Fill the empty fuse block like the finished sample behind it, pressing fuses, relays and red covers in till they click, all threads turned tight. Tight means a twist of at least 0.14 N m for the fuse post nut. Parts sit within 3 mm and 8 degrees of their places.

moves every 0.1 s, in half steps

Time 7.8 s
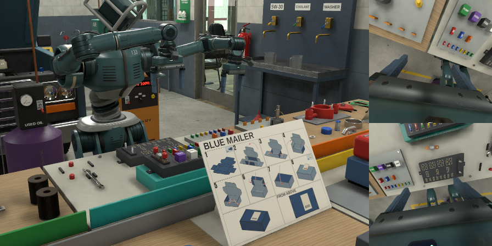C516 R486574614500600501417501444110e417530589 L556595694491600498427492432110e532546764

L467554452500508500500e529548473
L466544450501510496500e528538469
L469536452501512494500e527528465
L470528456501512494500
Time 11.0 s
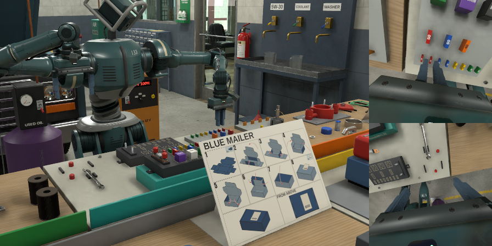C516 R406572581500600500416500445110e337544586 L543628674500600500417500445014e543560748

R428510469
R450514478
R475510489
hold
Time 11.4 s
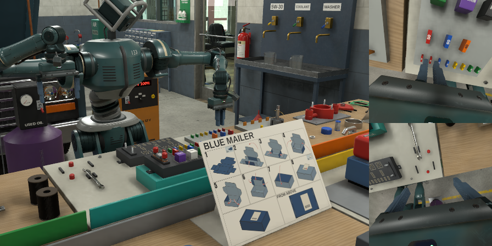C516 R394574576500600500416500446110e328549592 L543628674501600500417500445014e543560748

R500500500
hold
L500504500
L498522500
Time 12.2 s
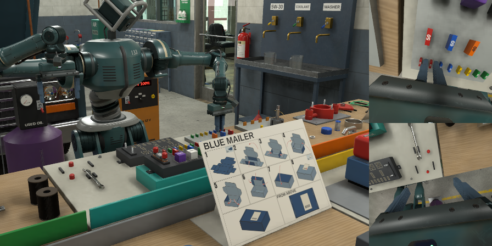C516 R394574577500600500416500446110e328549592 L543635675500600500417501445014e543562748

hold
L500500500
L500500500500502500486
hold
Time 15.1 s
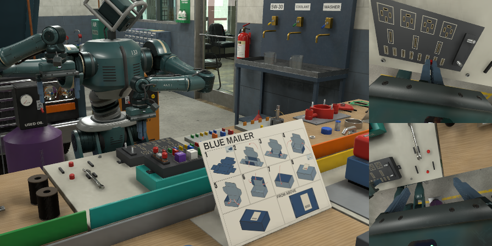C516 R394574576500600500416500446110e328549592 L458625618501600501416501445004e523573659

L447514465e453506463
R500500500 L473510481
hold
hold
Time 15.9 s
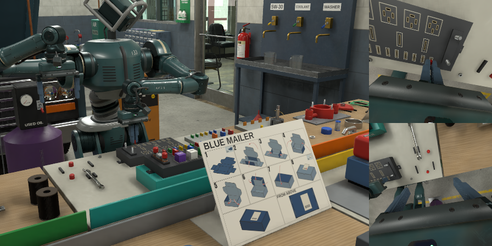C516 R394574576500600500416500446110e328549592 L453627614501600500416501445004e516574653

L497512503
L498512502
L500514500
L500518500
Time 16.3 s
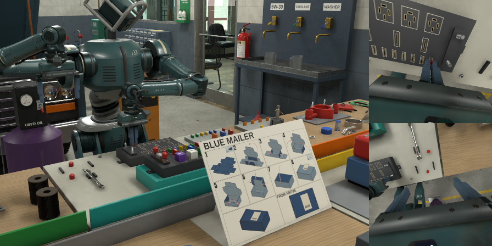C516 R394574576500600500416500446110e328549592 L452629615501600500416501445004e516576654

L500522500
L500530500
L500528500
L500520502
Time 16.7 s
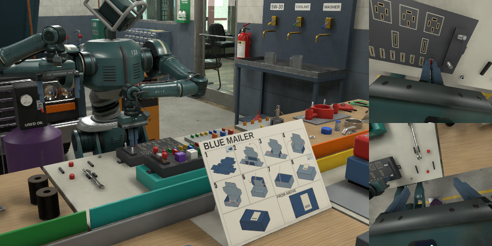C516 R394574577500600500416500446110e328549592 L452631615501600500416500445004e516577654

L500508502
L500498502
L500496500
hold
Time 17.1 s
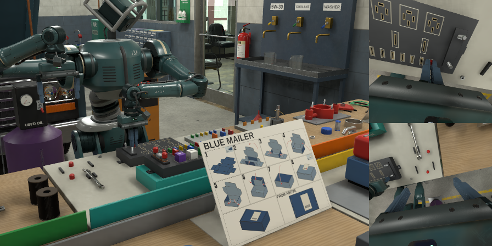C516 R394574576500600500416500446110e328549592 L452631615501600500416501445004e516577654

hold
hold
L500500500
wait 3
L500500500500500500510
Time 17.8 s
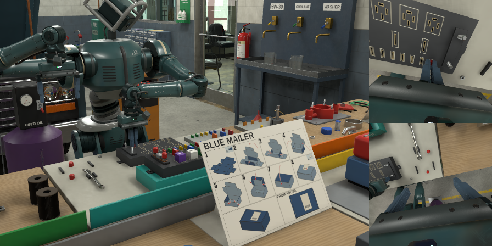C516 R394574576500600500416500446110e328549592 L452631615501600500416501445005e516577654

hold
hold
hold
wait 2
L500484500
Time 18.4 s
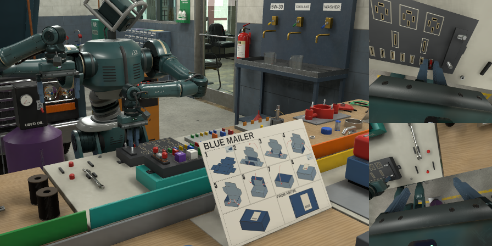C516 R394574576500600500416500446110e328549592 L452631615501600500416501445014e516577654

L505470505
L527468519
L555478535
L576486548
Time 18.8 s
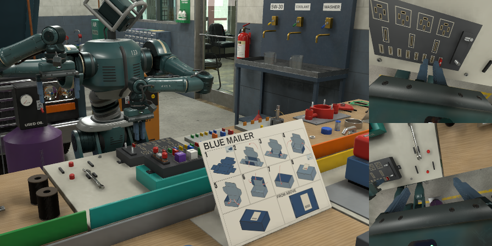C516 R394574576500600500416500446110e328549592 L460625620501600500416500445014e522574658

L584494557
L589498560
L589500560e567486588
L589504560
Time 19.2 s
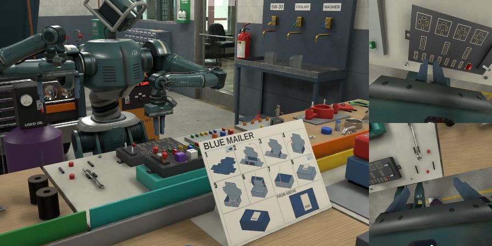C516 R394574576500600500416500446110e328549592 L479624633500600500416500445014e537573675

L589506558
L589508558
L589510558
L589514558
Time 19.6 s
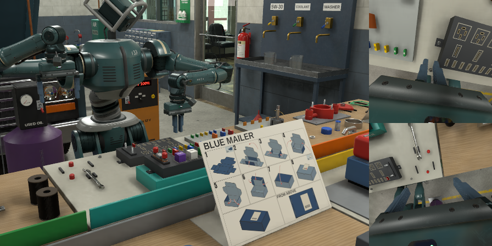C516 R394574576500600500416500446110e328549592 L496626644500600500416500445014e547571698

L584516557
L568520546
L546524531
L524516515
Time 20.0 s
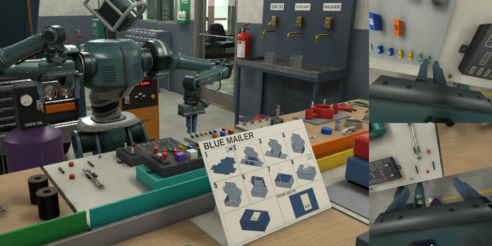C516 R394574576500600500416500446110e328549592 L511631654500600500416500445014e549569718

L507506505
hold
L500500498
hold
hold
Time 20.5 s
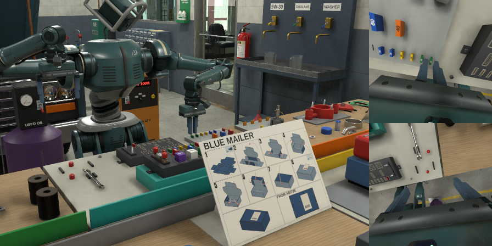C516 R394574576500600500416500446110e328549592 L511631654500600500416500445014e549570719

L500512498
L500524498
L500522498
L500512500
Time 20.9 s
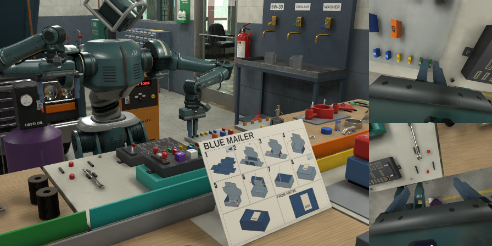C516 R394574576500600500416500446110e328549592 L511635654500600500416500445014e549571718

L500506500
hold
hold
L500500500500500500486
hold
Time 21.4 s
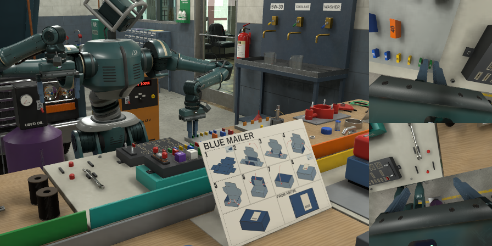C516 R394574576500600500416500446110e328549592 L511635654500600500416500445014e549571718

hold
hold
hold
hold
L500484500
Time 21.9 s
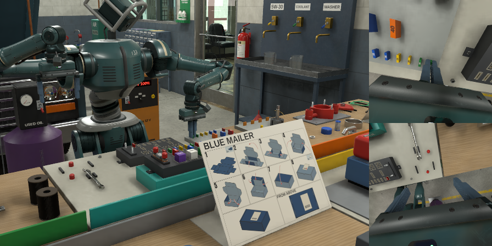C516 R394574576500600500416500446110e328549592 L511635654500600500416500445004e549571718

L496466499e503482497
L479460486e502486471
L457464473e500494445
L435472457
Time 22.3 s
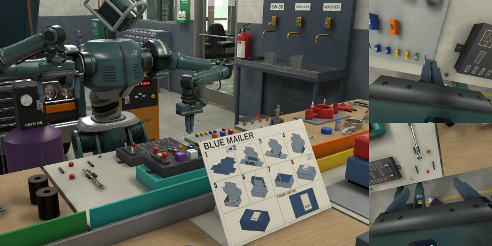C516 R394574577500600500416500446110e328549592 L508629652500600500416500445004e549569712

L423480448
L418488445
L416492445
L416494445
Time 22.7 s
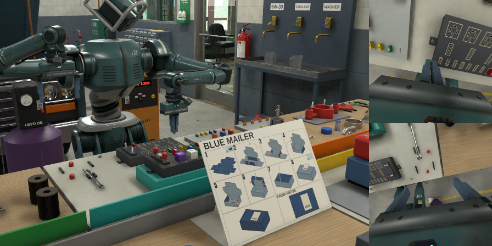C516 R394574576500600500416500446110e328549592 L492625641501600500416501445004e544572690

L418496445e453504402
L418500445
L416502445
L416506447
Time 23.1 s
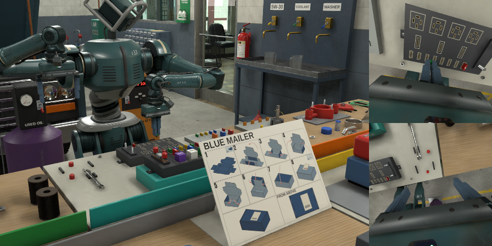C516 R394574576500600500416500446110e328549592 L472624627501600501416501445004e533573669

L421508448
L437514457
L457516471
L479512486
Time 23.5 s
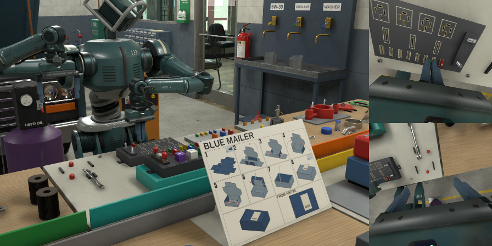C516 R394574576500600500416500446110e328549592 L458627618501600500416501445004e521575657

hold
L500500500
hold
L500500500
L500504500
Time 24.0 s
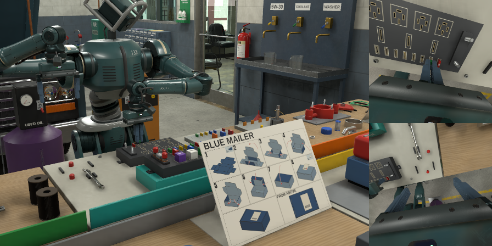C516 R394574576500600500416500446110e328549592 L457627618501600500416501445004e520576657

L500510500
L500516500
L500518500
L500522500
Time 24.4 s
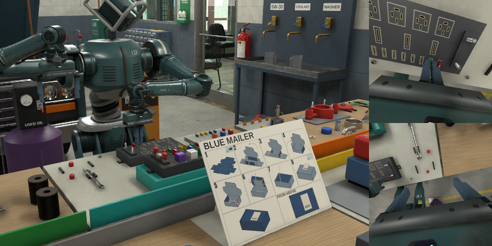C516 R394574577500600500416500446110e328549592 L457630618501600500416500445004e520577657

L500530502
L500530502
L500522502
L500510502
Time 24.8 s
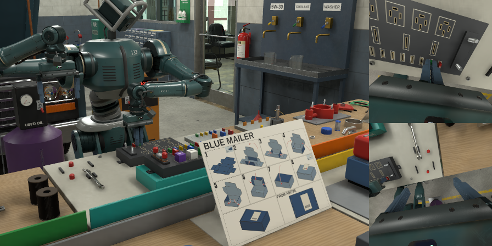C516 R394574577500600500416500446110e328549592 L457631618501600500416500445004e520578658

L500498502e502492498
L500496502
hold
hold
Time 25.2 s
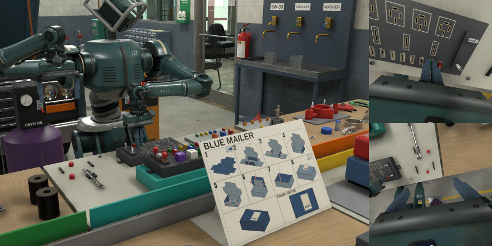C516 R394574576500600500416500446110e328549592 L457631618501600500416500445004e520577657

hold
L500500500500500500500
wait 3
L500500500500500500510
hold
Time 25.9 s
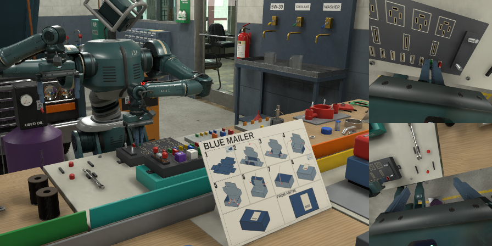C516 R394574576500600500416500446110e328549592 L457631618501600500416500445011e520577657

hold
hold
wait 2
L500484502
L505470503
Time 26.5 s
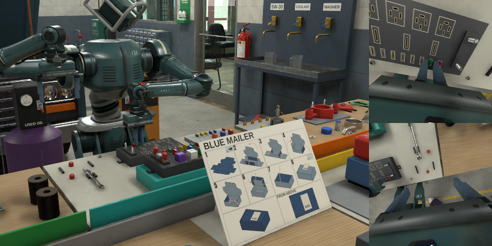C516 R394574576500600500416500446110e328549592 L457630618500600500416500445014e521577657

L526470517
L551478536
L572486547
L584492553
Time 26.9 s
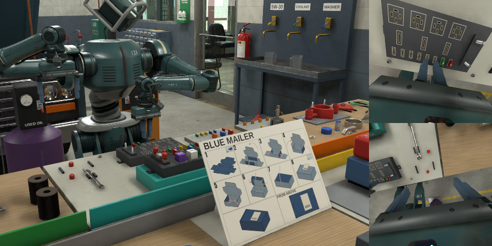C516 R394574576500600500416500446110e328549592 L467625624500600499416500445014e529574665

L584498557502500500500
L584500557
L586500557e554484596
L586502557e547482602
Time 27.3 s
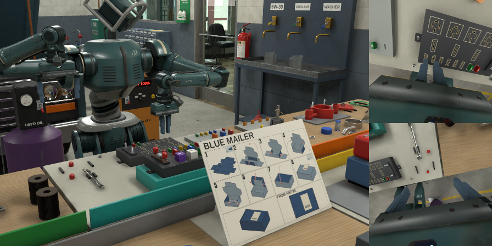C516 R394574576500600500416500446110e328549592 L485624636500600500416500445014e542572685

L584502557e538484604
L586504557e531482610
L586506555e520484608
L584506557
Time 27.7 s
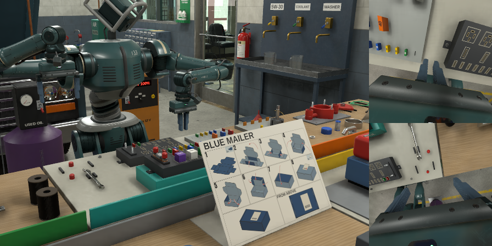C516 R394574576500600500416500446110e328549592 L504625649500600500416500445014e549569708

L584508557
L584508555
L584512555
L582516553
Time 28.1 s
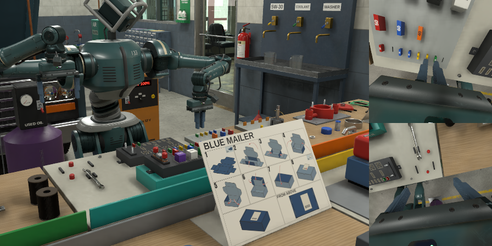C516 R394574576500600500416500446110e328549592 L522627661500600500416500445014e548565731

L565520543
L545520529
L523514513
hold
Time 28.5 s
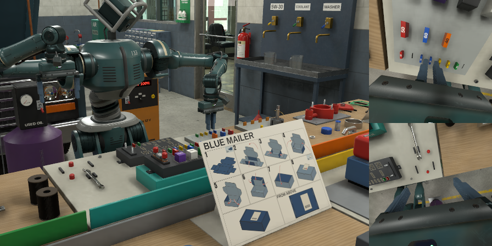C516 R394574576500600500416500446110e328549592 L532631668500600500416500445014e546563741

hold
hold
hold
L498512500
L498524500
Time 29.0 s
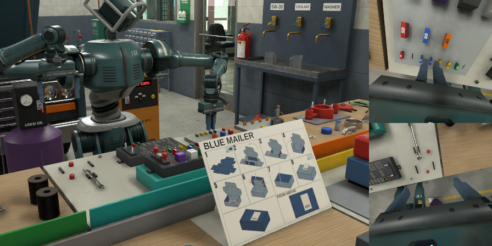C516 R394574576500600500416500446110e328549592 L532631668500600500416500445014e546564740

L500524500
L500514500
L500506500
hold
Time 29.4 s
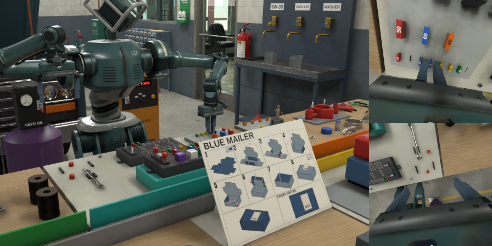C516 R394574576500600500416500446110e328549592 L532635668500600500416500445014e546565740

hold
L500500500500500500486
hold
hold
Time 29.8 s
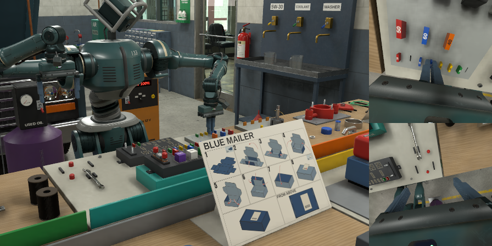C516 R394574576500600500416500446110e328549592 L532635668500600500416500445005e546565740

hold
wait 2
L500484500
L497466497
L476456485
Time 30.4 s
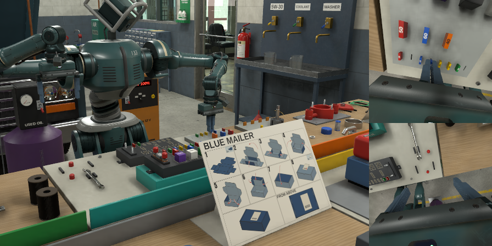C516 R394574576500600500416500446110e328549592 L532632668500600500416500445004e546564740

L450456468e513498458
L428466453e519502428
L416476443e518510408
L409486440
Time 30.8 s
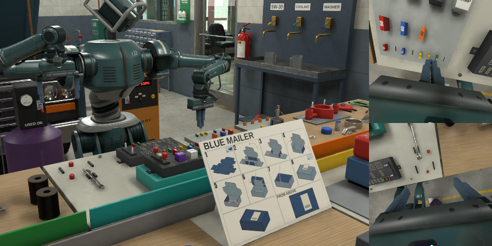C516 R394574576500600500416500446110e328549592 L518624658501600500416501445004e549565726

L407490441
L407492441
L406494437
L406498437
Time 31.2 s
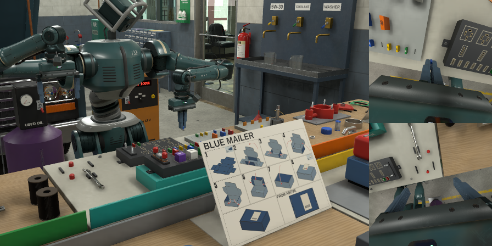C516 R394574576500600500416500446110e328549592 L498622645501600501416501445004e548569701

L408500439
L409502440e455508391
L407506441e446506395
L406510439
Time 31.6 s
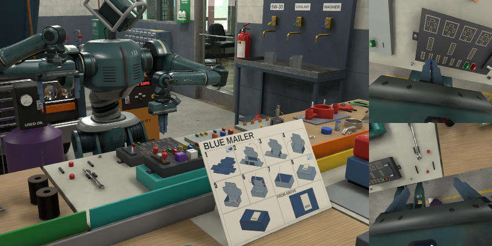C516 R394574576500600500416500446110e328549592 L478623632501600501417501445004e538572676

L411514442
L428520455
L450522468
L476516483
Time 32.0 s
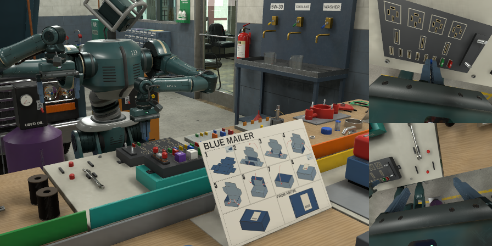C516 R394574576500600500416500446110e328549592 L463626623501600501416501445004e526575661

L493506495
hold
hold
L500504500
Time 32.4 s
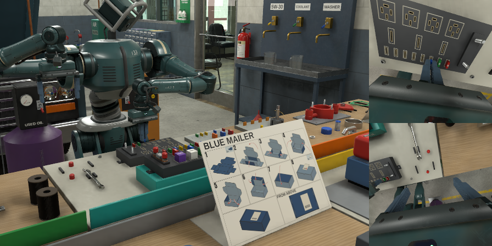C516 R394574576500600500416500446110e328549592 L462628621501600500416501445004e525575661

L500510500
L500516500
L500518500
L500522500
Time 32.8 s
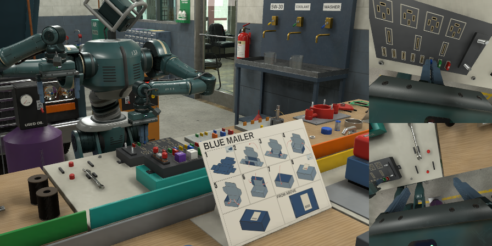C516 R394574577500600500416500446110e328549592 L461630621501600500416500445004e525577661

L500530500
L500528500
hold
L500510500
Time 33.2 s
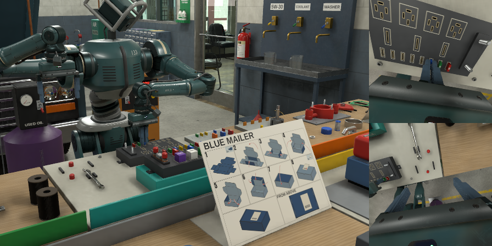C516 R394574577500600500416500446110e328549592 L461631621501600500416500445004e525577661

L500498500
L500496500
hold
hold
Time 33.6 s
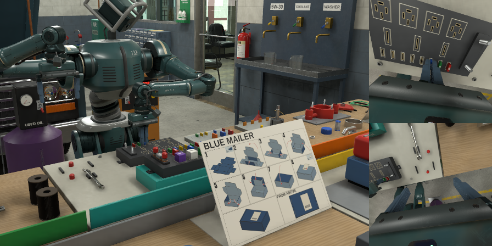C516 R394574576500600500416500446110e328549592 L461631621501600500416501445004e525577661

hold
L500500500
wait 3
L500500500500500500510
hold
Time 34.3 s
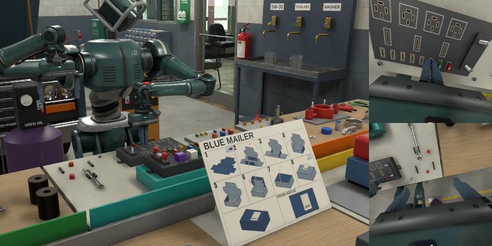C516 R394574576500600500416500446110e328549592 L461631621501600500416501445008e525577661

hold
hold
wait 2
L500486500
L505470503
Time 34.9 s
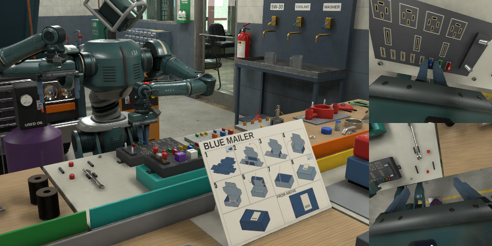C516 R394574576500600500416500446110e328549592 L462631621501600500416501445014e525577661

L529468518
L555476537
L577486550
L586494557
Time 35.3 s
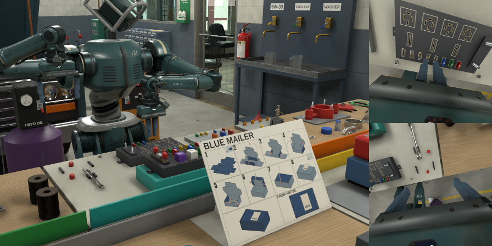C516 R394574576500600500416500446110e328549592 L469625626501600500416500445014e534574670

L589498558
L591502560
L591504560e547482608
L591504560e537478613
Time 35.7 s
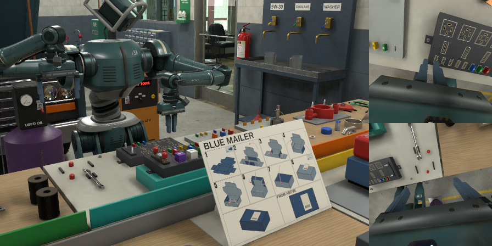C516 R394574576500600500416500446110e328549592 L489624639500600500416500445014e545572693

L589506560
L589510558
L591514558
L586516555
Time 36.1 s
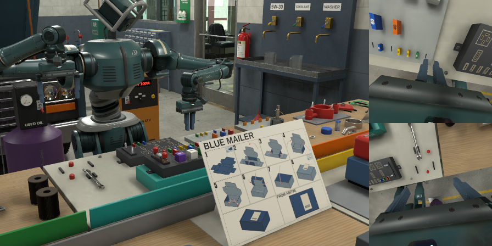C516 R394574576500600500416500446110e328549592 L511626654500600500416500445014e549568718

L570520546
L548522530
L524516515
L507506505
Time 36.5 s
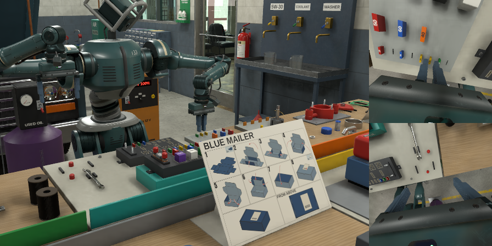C516 R394574576500600500416500446110e328549592 L522630661500600500416500445014e548567730

hold
hold
L500514498
L500524498
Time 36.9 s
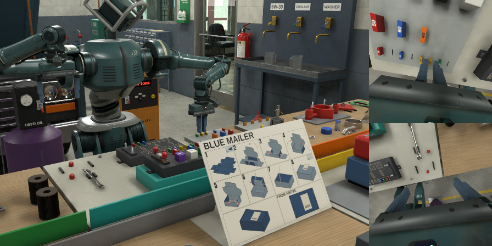C516 R394574576500600500416500446110e328549592 L522632661500600500416500445014e548567730

L500524500
L500514500
L500506500
hold
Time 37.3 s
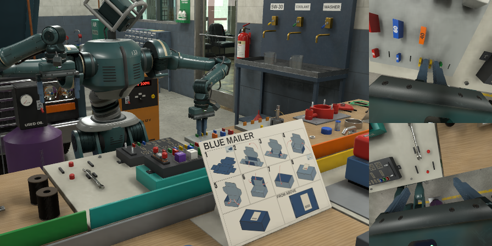C516 R394574576500600500416500446110e328549592 L522635661500600500416500445014e548568730

L500500500500500500486
hold
hold
hold
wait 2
